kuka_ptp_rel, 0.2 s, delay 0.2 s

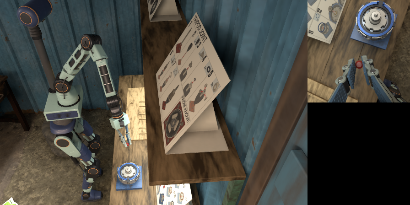R joints 5 36 -44 120 -126 -20 -27, 391 -357 959, 17 -30 -94, -87 -49 0, 17. Torso joints 420. Base. Camera 434 -1378 2135, 9 75 -65, 99 -14 -2

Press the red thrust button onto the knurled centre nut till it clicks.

PTP_REL {A1 4.56, A2 3.66, A3 -0.91, A4 -6.61, A5 -0.06, A6 -3.68, A7 0.41}
GRIP(0.0)
